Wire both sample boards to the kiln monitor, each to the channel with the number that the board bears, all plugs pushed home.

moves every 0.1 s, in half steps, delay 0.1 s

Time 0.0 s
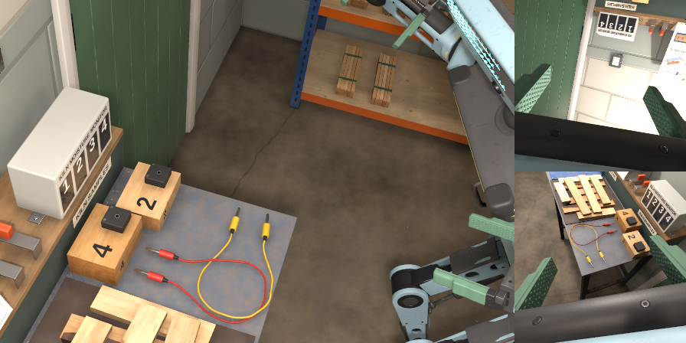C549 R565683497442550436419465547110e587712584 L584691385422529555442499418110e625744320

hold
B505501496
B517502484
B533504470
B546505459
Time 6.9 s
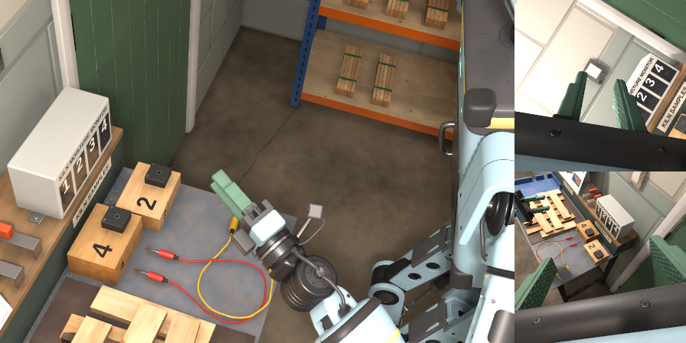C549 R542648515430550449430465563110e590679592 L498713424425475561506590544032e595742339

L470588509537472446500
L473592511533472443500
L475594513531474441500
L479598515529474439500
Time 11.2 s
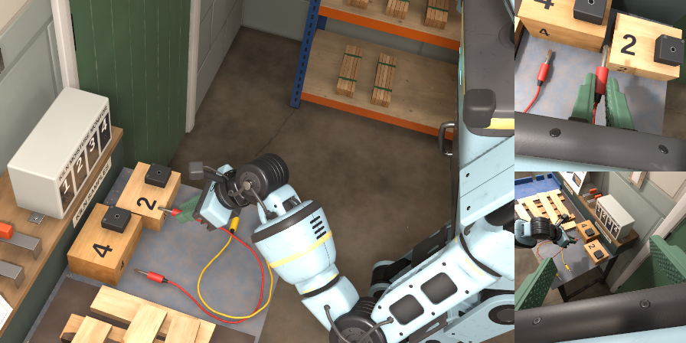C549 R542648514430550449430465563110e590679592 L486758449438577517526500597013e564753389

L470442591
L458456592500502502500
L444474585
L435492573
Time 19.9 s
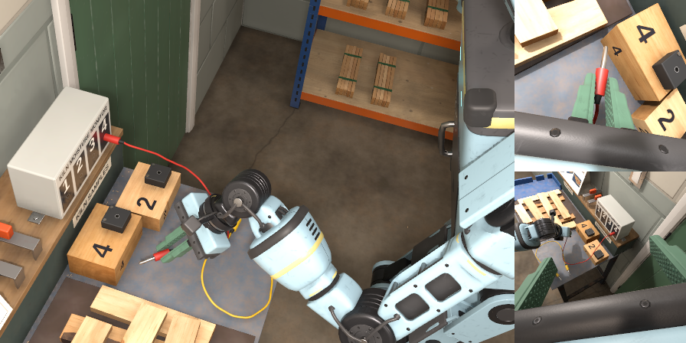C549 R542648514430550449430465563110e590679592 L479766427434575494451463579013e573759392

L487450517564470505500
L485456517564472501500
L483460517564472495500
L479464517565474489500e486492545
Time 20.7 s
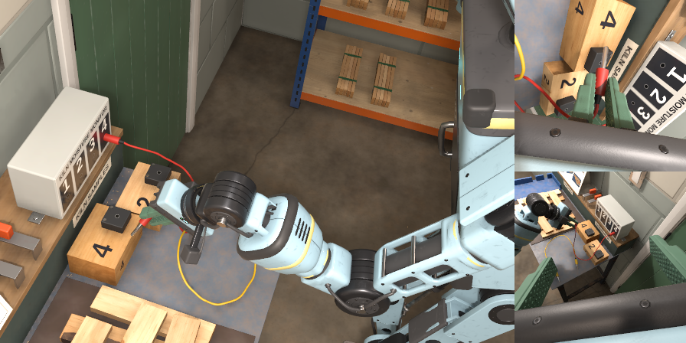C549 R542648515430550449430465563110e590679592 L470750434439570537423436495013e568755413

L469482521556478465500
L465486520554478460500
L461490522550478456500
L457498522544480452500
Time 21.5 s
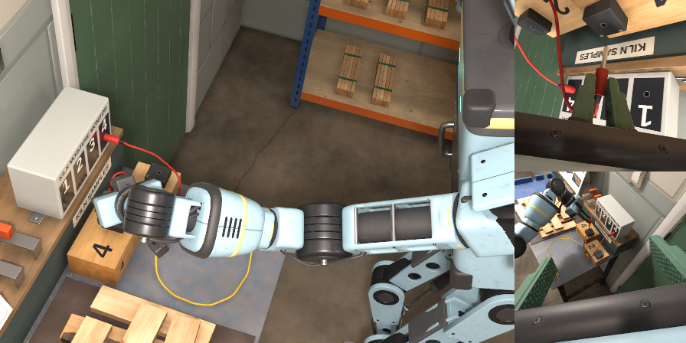C549 R542648515430550449430465563110e590679592 L454749443463565566413501450013e547734420

hold
hold
hold
L510512502502500502500
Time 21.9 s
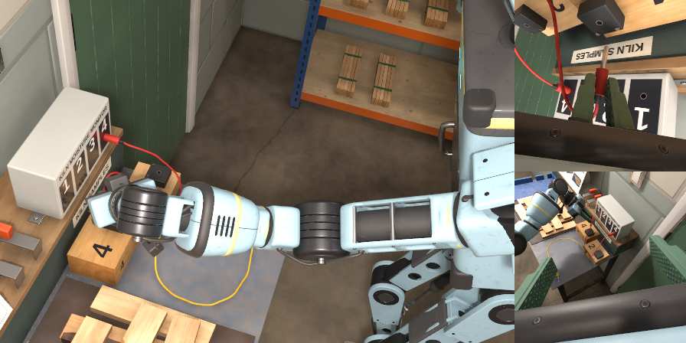C549 R542648515430550449430465563110e590679592 L453749443462566566413500450013e547734419

L518522507
L518528507
L512524507
L506524504
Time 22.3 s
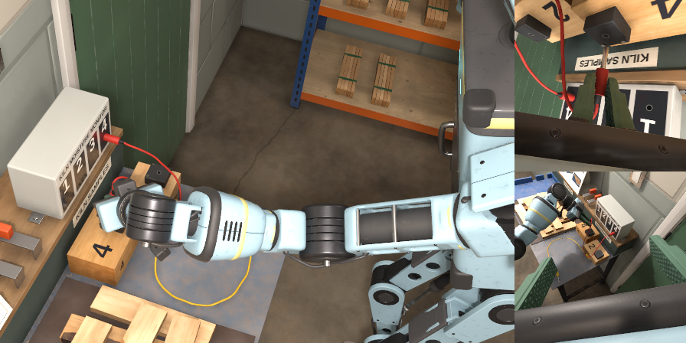C549 R542648515430550449430465563110e590679592 L456754444462565566413500450013e551738421

L502518502
L500516500
L500518500
L500522498500498500500
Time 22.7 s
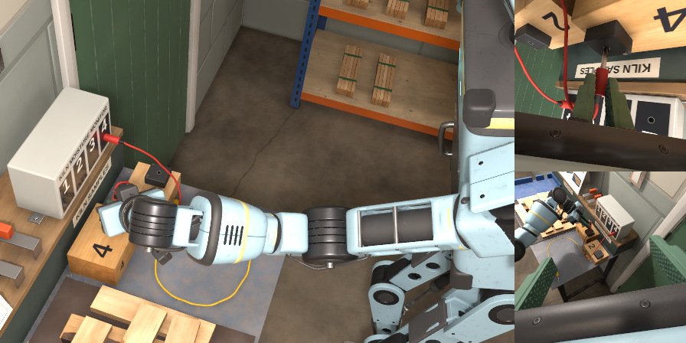C549 R542648515430550449430465563110e590679592 L456757445461564566413499450013e552739421

L502530498
L502528498
L502532498
L502536498
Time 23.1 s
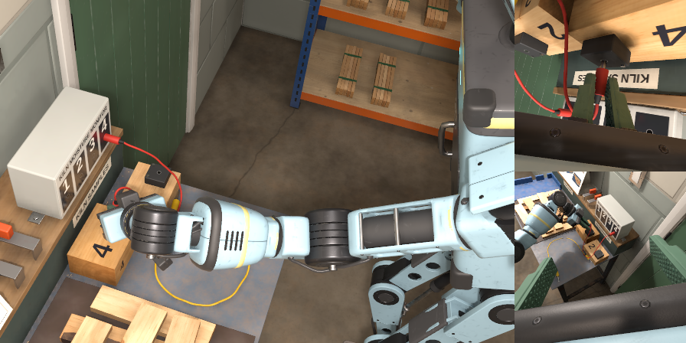C549 R542648515430550449430465563110e590679592 L456761445460563567414499450013e553740421

L502542498
L502536498
hold
hold
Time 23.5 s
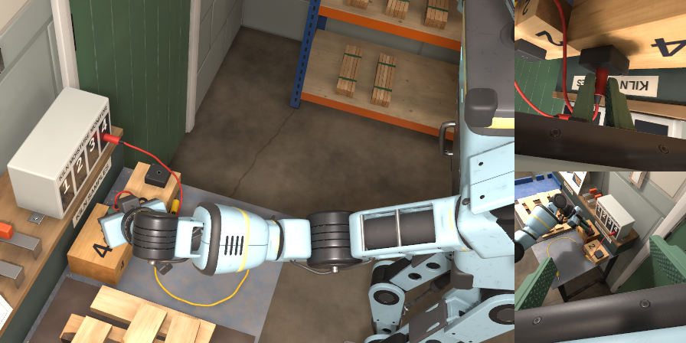C549 R542648515430550449430465563110e590679592 L456764445460562567414499449013e553741420

hold
hold
hold
L504516496
L504508496
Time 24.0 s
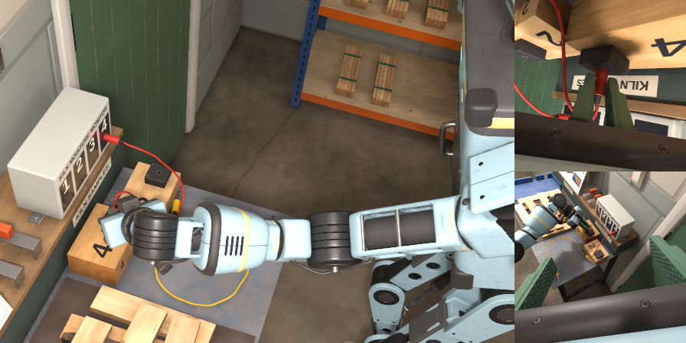C549 R542648515430550449430466563110e590679592 L456764445460562567414499449013e553741421

L504502496
L504500496
hold
hold
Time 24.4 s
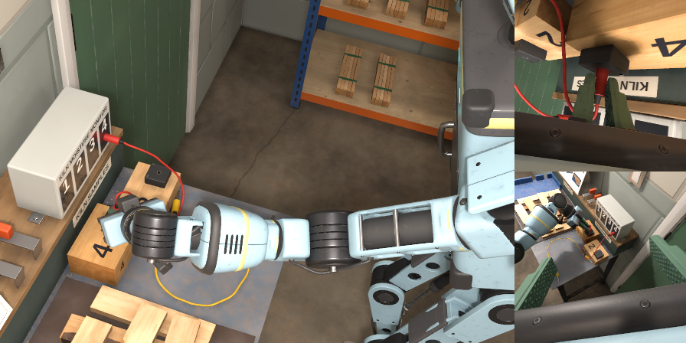C549 R542648515430550449430465563110e590679592 L456764445461564566414499450013e553741421

hold
hold
L500500498500500500519
hold
hold
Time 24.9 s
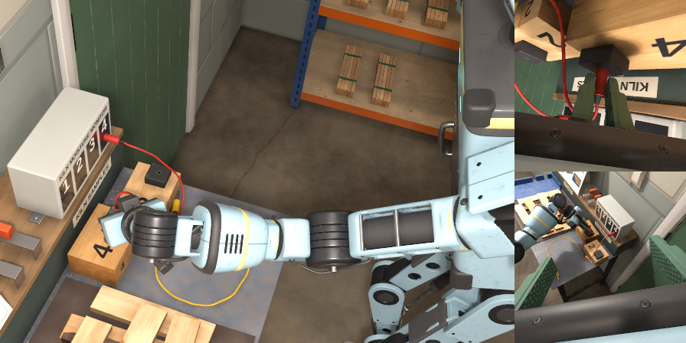C549 R542647515430550449430465563110e590679592 L456764444461564566414499450026e553741421

hold
L504494494
L513482483
L525470469496506504500
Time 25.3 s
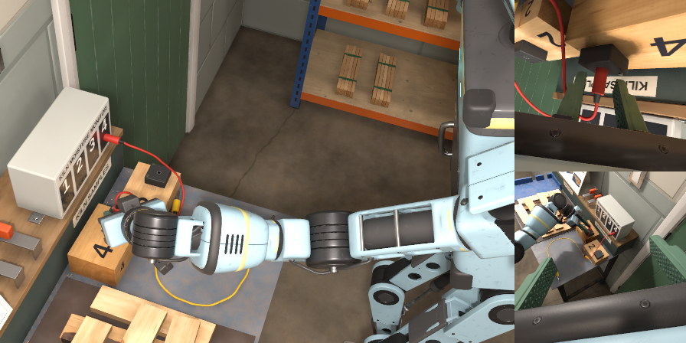C549 R542648515430550449430465563110e590679592 L457762443461564566414499450032e554742420

L536460458489516512500
L540460458483530523500
L538470468474544533500
L531478477470552539500
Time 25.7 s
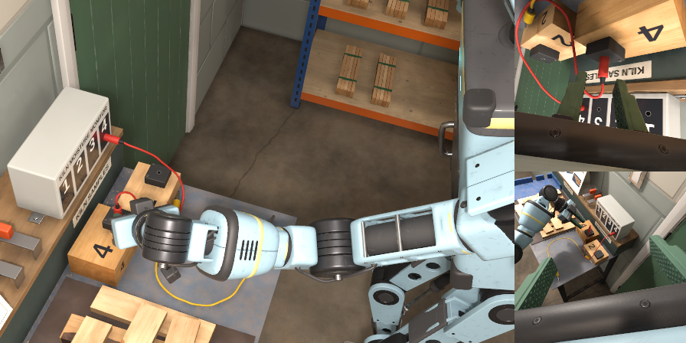C549 R542648515430550449430465563110e590679592 L465754435463566566408484464032e556745416

L527484483468554541500
L525488487470554541500
L524492491472556539500
L522494493472556539500
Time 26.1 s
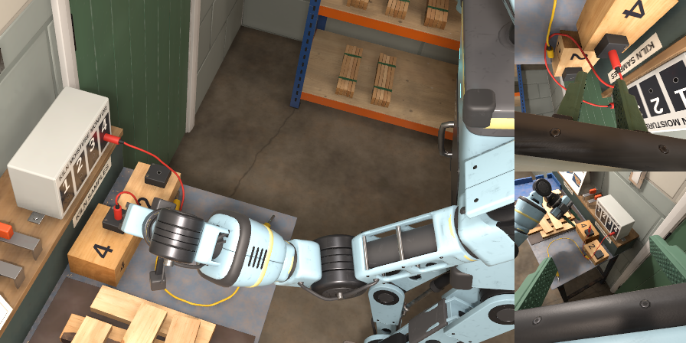C549 R542648515430550449430465563110e590679592 L470751432468571563413452509032e556747407

L520494495474556539500
L520496495474556539500
L518500497474558537500
L518504499476558537500
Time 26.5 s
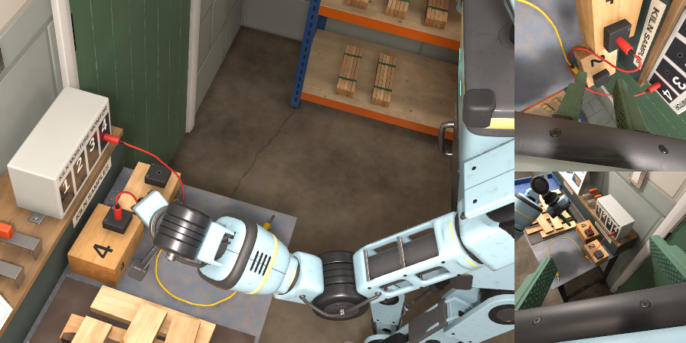C549 R542648515430550449430465563110e590679592 L475750431473575561443437552032e556748399

L516504499478558537500
L516506501478560537500
L514506503478560537500
L514510503478560535500
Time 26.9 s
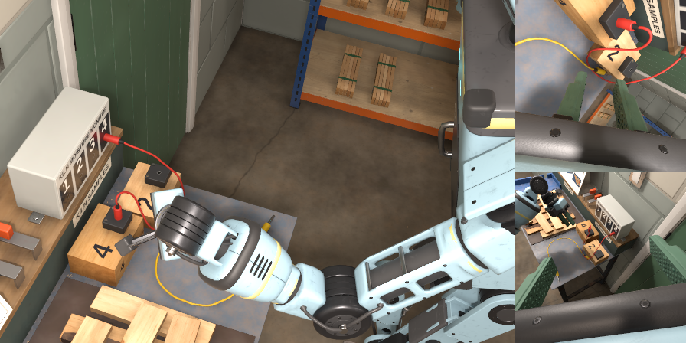C549 R542648515430550449430465563110e590679592 L479751431478579558491439579032e556748391

L514514503480560535500
L512516505480562535500
L512518507480562535500
L510520506482562535500
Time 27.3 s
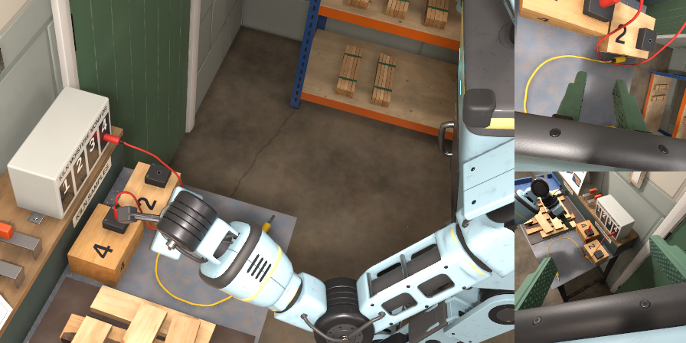C549 R542648515430550449430465563110e590679592 L481754431483582554542456580032e556746385

L508526506482564533500
L504532506483564531500
L502538506485564531500
L496548510487560529500
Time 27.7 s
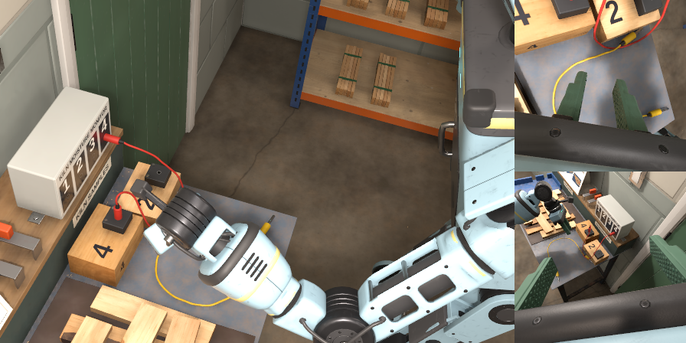C549 R542648515430550449430465563110e590679592 L483760433487586550583481553032e556745381

L488560509487552527500
L484562509491538520500
L484552507496518508500
L488534505
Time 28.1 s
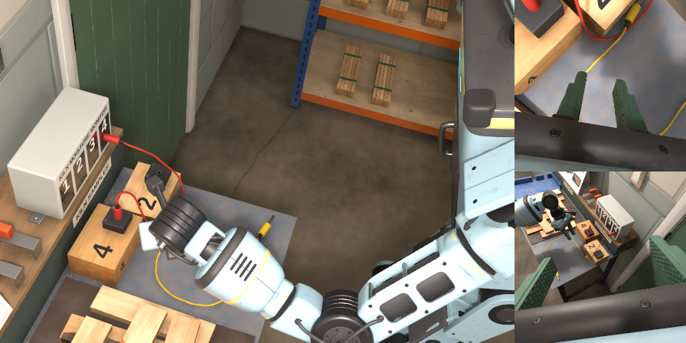C549 R542648515430550449430465563110e590679592 L480772435490588547597499523032e555744381

L494516504
hold
hold
hold
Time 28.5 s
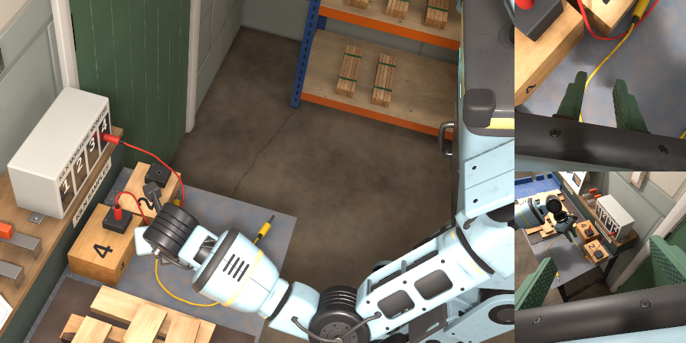C549 R542648515430550449430465563110e590679592 L479776435490588547598499522032e555744382

L498512508
L495524518
L493532524
L493532522
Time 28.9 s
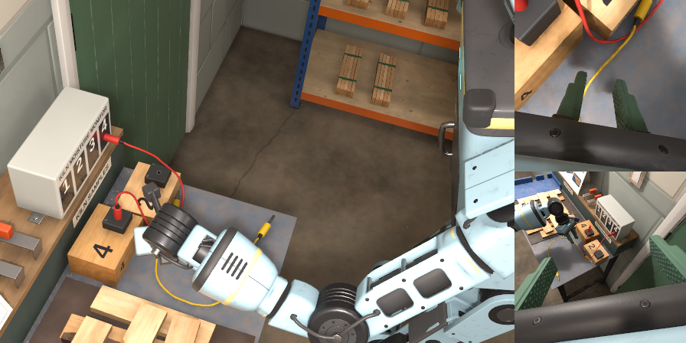C549 R542648515430550449430465563110e590679592 L478780439490588547597499522032e554744385

L495530518500500502500
L497526514
L498522510
L498516504
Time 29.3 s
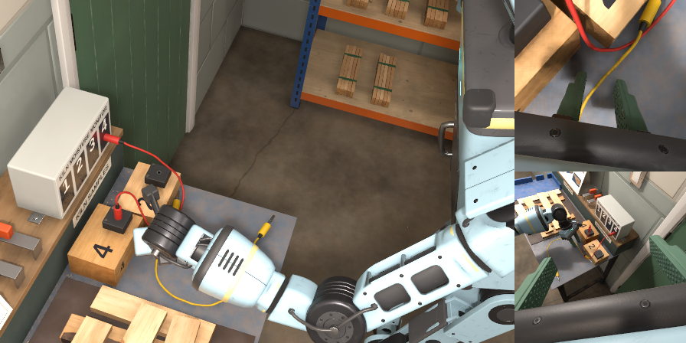C549 R542648515430550449430465563110e590679592 L477786442489588547597500522032e554745388

L498508502
hold
L500502500500500500468
hold
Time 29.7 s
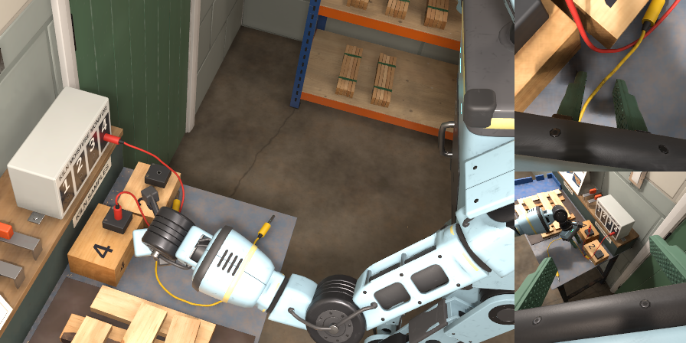C549 R542648514430550449430465563110e590679592 L477786442489588547597500522023e554745388

hold
hold
L500502500
hold
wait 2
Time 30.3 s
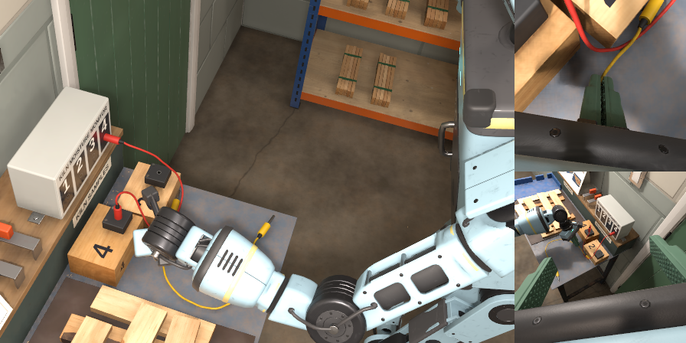C549 R542648515430550449430465563110e590679592 L477786442489588547598500522002e554745388

L500490494
L501476488
L501454480502498500500
L505438476502496500500
L509428478502494500500
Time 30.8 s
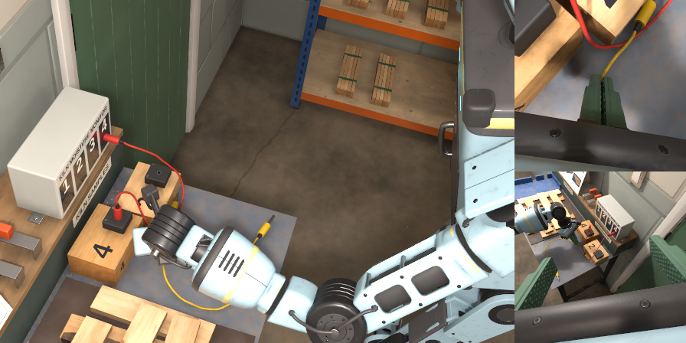C549 R542648515430550449430465563110e590679592 L477780439489587548597500523002e554744384

L513424483504490500500
L517422489504488500500
L520424495504490500500
L522426501504490500500
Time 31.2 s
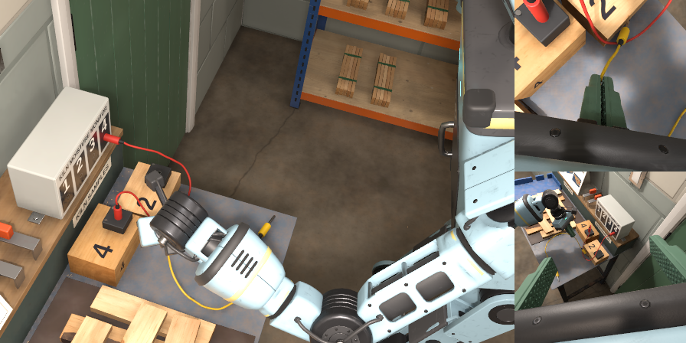C549 R542648515430550449430465563110e590679592 L480763435484586548595500531002e555743379

L524432503504492500500e498498500
L518448503502496500500
L512466505502498500500
L506482502
